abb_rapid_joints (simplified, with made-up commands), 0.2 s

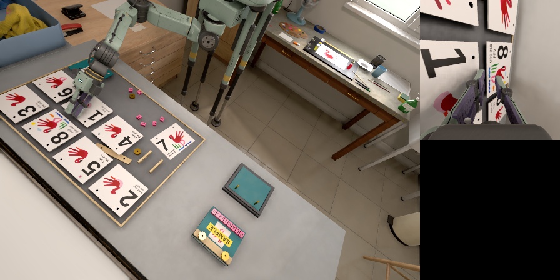R joints 58 99 -93 92 66 -49 -43, 944 -114 840, 74 0 -67, 67 0 74, 21. Torso joints 550. Base. Camera 1180 486 1554, -58 -14 -80, -56 79 26
MoveAbsJ [58.2,98.7,-93.1,92.2,65.8,-49.0,-43.0], v10, fine, tool0;
g_MoveTo 20.7;
Set_torso [550.3];
Set_base [0.0,0.0,0.0];

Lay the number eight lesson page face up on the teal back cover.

MoveAbsJ [57.2,98.0,-93.5,90.7,65.4,-48.5,-43.5], v30, fine, tool0;
